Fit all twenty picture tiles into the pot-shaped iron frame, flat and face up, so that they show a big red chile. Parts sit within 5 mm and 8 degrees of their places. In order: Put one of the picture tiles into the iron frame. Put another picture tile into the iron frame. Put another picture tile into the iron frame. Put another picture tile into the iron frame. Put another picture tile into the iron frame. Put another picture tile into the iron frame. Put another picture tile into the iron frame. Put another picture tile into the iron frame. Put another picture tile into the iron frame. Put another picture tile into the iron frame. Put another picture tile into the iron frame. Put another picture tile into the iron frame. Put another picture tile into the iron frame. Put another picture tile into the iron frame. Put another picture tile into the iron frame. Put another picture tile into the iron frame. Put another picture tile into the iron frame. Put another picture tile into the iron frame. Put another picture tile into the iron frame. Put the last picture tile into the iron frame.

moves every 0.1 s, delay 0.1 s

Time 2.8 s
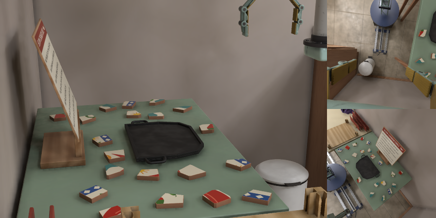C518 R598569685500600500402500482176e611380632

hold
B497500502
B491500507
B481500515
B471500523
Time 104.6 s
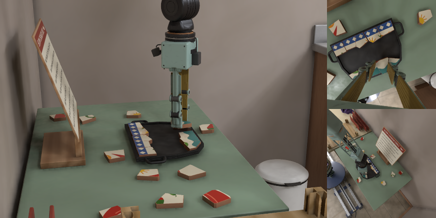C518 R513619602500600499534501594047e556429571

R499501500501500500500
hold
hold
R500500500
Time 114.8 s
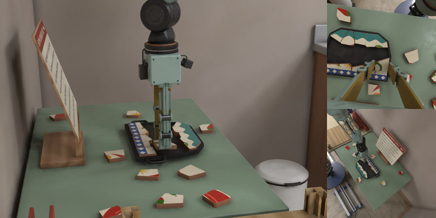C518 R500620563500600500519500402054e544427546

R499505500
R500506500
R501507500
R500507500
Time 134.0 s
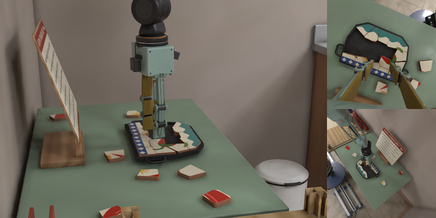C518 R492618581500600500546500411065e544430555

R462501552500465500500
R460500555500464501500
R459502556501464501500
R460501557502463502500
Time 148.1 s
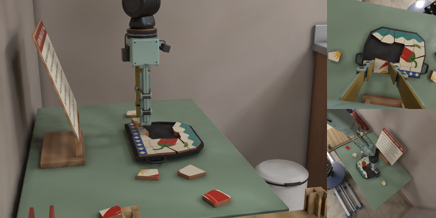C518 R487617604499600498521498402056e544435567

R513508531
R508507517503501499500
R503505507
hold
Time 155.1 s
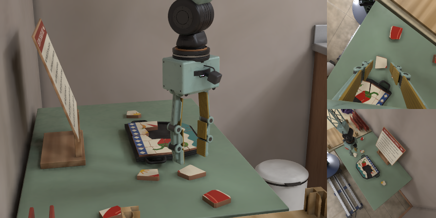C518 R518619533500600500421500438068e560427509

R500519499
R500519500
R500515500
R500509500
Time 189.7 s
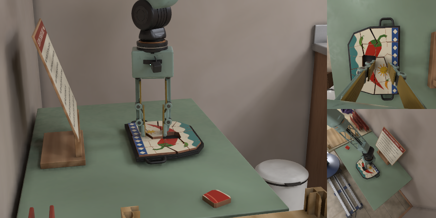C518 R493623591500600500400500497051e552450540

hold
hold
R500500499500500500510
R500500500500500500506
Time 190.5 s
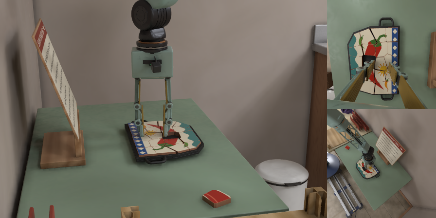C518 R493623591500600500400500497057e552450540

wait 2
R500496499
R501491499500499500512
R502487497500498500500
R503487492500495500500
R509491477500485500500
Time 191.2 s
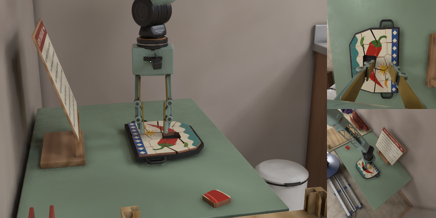C518 R494620590500600500400500496057e553448539

R516495461500474500500
R522499446500465500500
R524499440500460499500
R526499437499458499500
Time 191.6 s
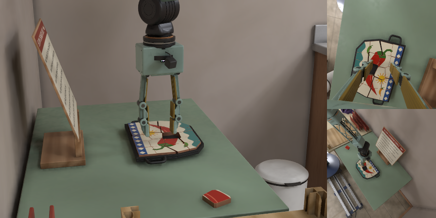C518 R501618573499600501410500457069e557437527

R526500437499458499500
R526500437498459499500
R526500436498459498500
R526500437498459498500
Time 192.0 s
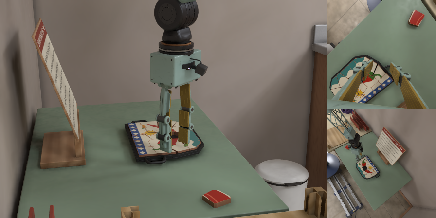C518 R510618550498600502444501417069e560431517

R525500437498458498500
R526500437498458498500
R525500438498459498500
R525502441498461498500
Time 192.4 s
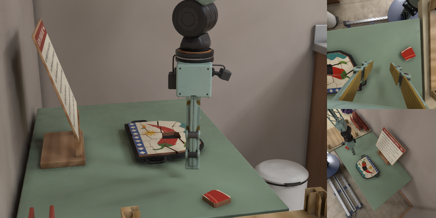C518 R520618524499600502500502400069e561424503

R522504447498465498500
R517506459497473499500
R511506472497482499500
R506505486497491499500
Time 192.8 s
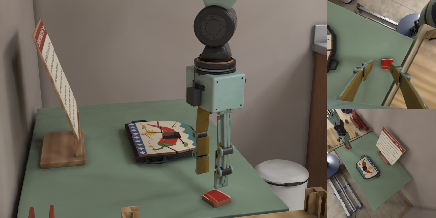C518 R530619501499600502551502414069e560421489

R502504494498496498500
hold
R499502500
R500501501499501500500
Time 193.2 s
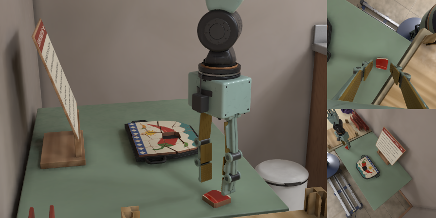C518 R531621499500600501556500417069e559422489

hold
R500500500
hold
hold
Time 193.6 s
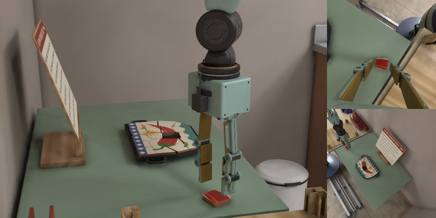C518 R531621499500600500556500417069e559422489

R500502500
R500504500
R500509500
R500513500
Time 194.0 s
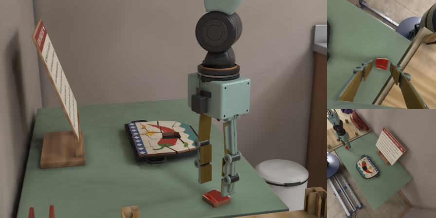C518 R531622499500600500556500417069e558423490

R500514500
R500511500
R500506500
R500503500
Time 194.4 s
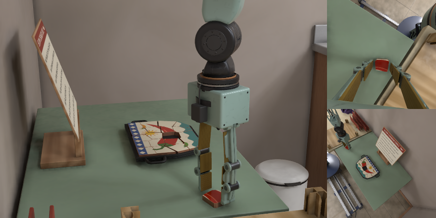C518 R531627499500600500556500417069e552427492

hold
hold
hold
R500500500500500500483
hold
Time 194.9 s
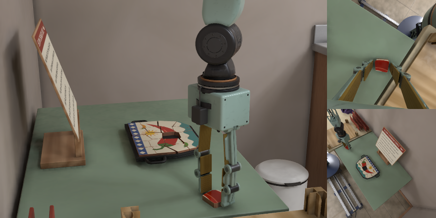C518 R531628499500600500556500417069e552427492

hold
hold
hold
hold
R500500500500500500496
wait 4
R500494500
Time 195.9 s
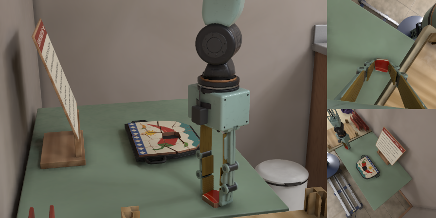C518 R531628499500600500556500417055e552427492

R500487500
R499476503500501500500
R497472508500502500500
R493476524500504500500
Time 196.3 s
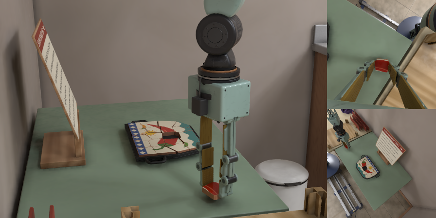C518 R531621500500600500555500416055e557424490

R489487541500506500500
R485496557500509499500
R484499564500510499500
R483500567502511500500
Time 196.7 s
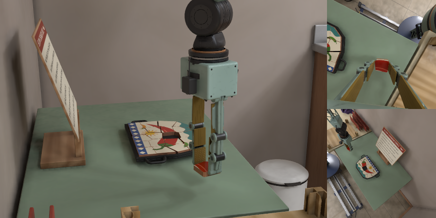C518 R526616517500600498547498412055e565421498

R483500567503511500500
R483501566503511500500
R483501567503510500500
R483501567503510501500
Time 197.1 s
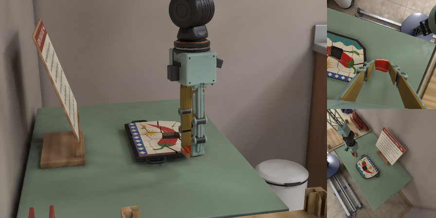C518 R519616544501600497532497405055e564426513

R483501567503511500500
R483502567503511500500
R483503565503510500500
R484505558503509501500
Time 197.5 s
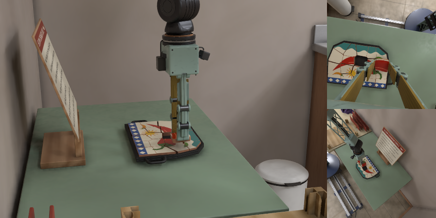C518 R512616571501600497518497402055e563434528

R486507549504508501500
R491509534504506501500
R494508522503504501500
R498506510
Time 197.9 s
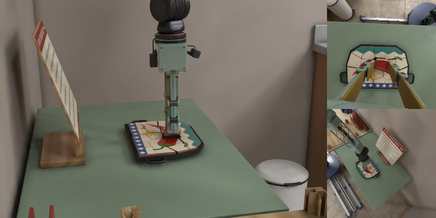C518 R507619590500600499507499400055e561443540

R499504503
hold
hold
hold
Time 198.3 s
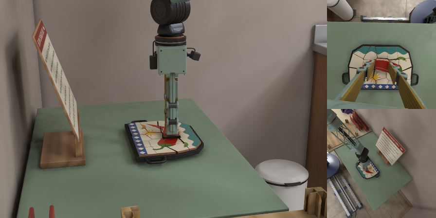C518 R506620591500600500507500400055e560443540

R500501500
R500502500
R500504500
R500505500
R500506500
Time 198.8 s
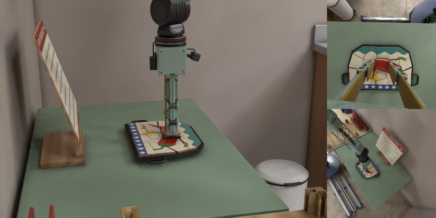C518 R506621591500600500507500400055e560444540

R500505500
R500504500
R500503500
hold
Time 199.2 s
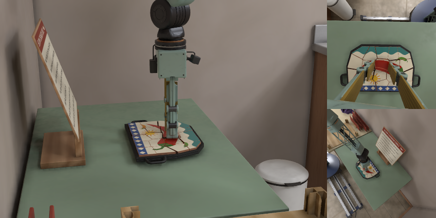C518 R506623591500600500507500400055e559445541

R500501500
hold
hold
R500500499500500500510
R500500500500500500506
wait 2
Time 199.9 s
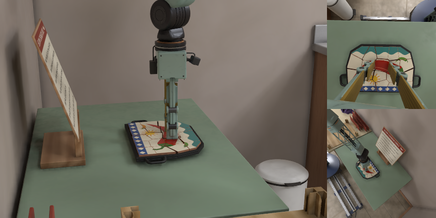C518 R506623591500600500507500400055e559445541

hold
hold
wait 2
R500495500
R500487500500500500540
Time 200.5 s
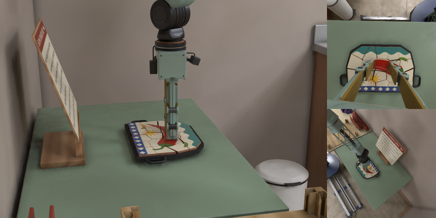C518 R506623591500600500507500400061e559445542

R500472500500500500540
R498460500500500500540
R491454501500500500540
R483456502500500500540
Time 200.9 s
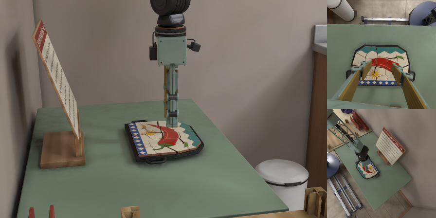C518 R506611591499600500507500400084e563440538

R478465502499500499540
R477472502499500499540
R482484502500500499540
R490492501500500500529
